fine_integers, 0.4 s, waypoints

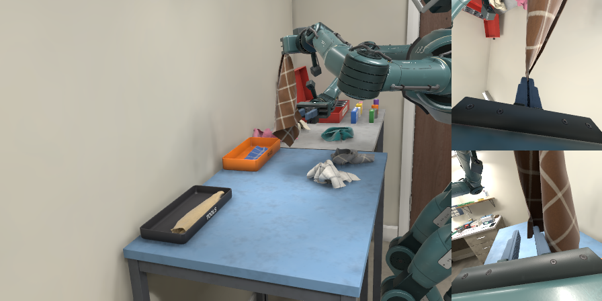R 463 42 200, 14 99 -1, 99 -14 -1, 28. L 497 65 416, 64 -75 -17, 76 65 1, 2. Base. Camera 124 1398 499, 40 -87 -28, -92 -40 -7
46296,4220,19979,-13207,-11337,-12995,2787,49728,6535,41589,7551,16129,-6269,175,0,0,0

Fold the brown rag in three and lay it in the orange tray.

46616,5296,20100,-13200,-11346,-12993,0,49718,6523,41591,7564,16121,-6280,0,2,21,1
